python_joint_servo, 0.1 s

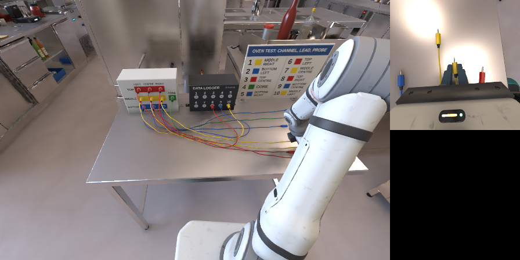R joints 26 25 117 -54 32 103, 488 -313 15, 6 -51 -86, -99 -10 -1, 12. Torso joints 438. Base. Head 3 46. Camera 3 155 591, 70 4 -72, 5 -100 0
arm.servo_j([0.449, 0.436, 2.038, -0.934, 0.567, 1.803])
arm.gripper.move(0.012)
torso.move(0.438)
base.move(0.000, 0.000, 0.000)
head.move(0.054, 0.798)

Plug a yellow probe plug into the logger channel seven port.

arm.servo_j([0.444, 0.407, 2.049, -0.916, 0.567, 1.763])
arm.gripper.move(0.000)
